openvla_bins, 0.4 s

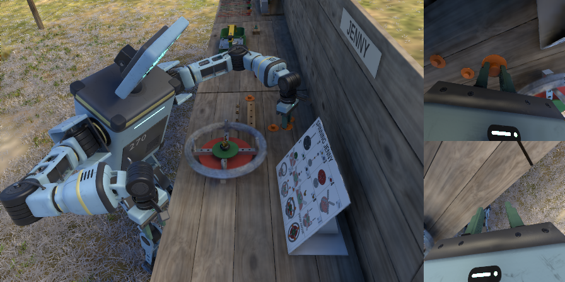R -168 261 929, 8 78 61, -57 54 -62, 46. L 334 -78 1397, 9 78 62, -63 52 -57, 22. Base. Camera 1811, -8 -78 -62

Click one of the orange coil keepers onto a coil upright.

128 128 128 128 128 128 107 72 132 66 130 144 141 0 128 128 128
